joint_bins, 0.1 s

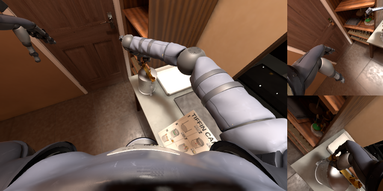R joints 83 -6 -96 48 53 -91 106, 666 1 1009, 0 0 -100, 66 -75 0, 10, tips 16 29 125, 16 64 126, 6 45 69, -10 42 62, -22 41 55. L joints 62 77 -29 112 78 -91 28, 479 401 1243, 0 0 -100, -100 0 0, 96, tips 15 12 123, 21 -106 124, 4 -106 125, -13 -107 122, -28 -104 102. Torso joints 789. Base. Camera 117 0 1484, 51 0 -86, 0 -100 0

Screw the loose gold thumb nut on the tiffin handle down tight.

128 128 128 128 128 128 128 41 128 126 128 127 131 128 128 128 128 128 128 128 128 128 128 128 128 128 128 128 128 128 255 128 128 128 128 128 128 128 128 128 128 128 128 128 128 128 128 128 128 128
